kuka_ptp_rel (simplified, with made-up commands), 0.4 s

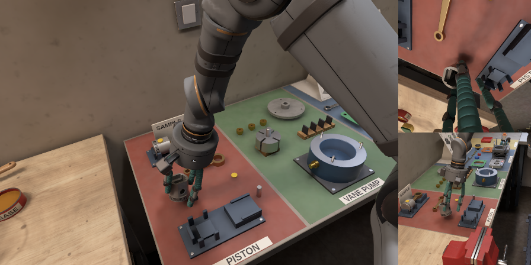R joints 52 -71 42 113 36 19 -1, 534 57 75, 16 24 -96, -37 -89 -28, 64. Torso joints 824. Camera 115 137 578, 75 -26 -61, -40 -91 -11

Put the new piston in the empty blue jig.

PTP_REL {A1 -2.64, A2 15.75, A3 2.28, A4 -5.68, A5 -2.27, A6 28.91, A7 5.47}
GRIP(54.3)
